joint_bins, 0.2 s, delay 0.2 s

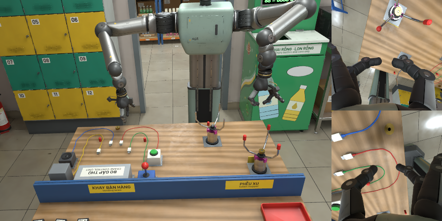R joints 91 81 -123 111 -63 -8 -60, 346 -458 106, -7 2 -100, -100 6 7, 40, tips 0 -30 145, 23 98 133, 0 28 147, -23 102 130. L joints 117 41 -123 102 -71 16 -98, 539 257 303, 1 0 -100, 41 -91 0, 19, tips 0 19 129, 23 -101 131, 0 -18 131, -23 -102 129. Torso joints 902. Base. Camera 1760 -17 996, -85 -12 -51, -11 99 -5

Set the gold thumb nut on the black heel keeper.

118 131 123 117 148 128 101 82 128 128 128 128 128 128 128 128 128 128 128 128 128 128 128 128 128 128 128 38 128 128 128 128 128 128 128 128 128 128 128 128 128 128 128 128
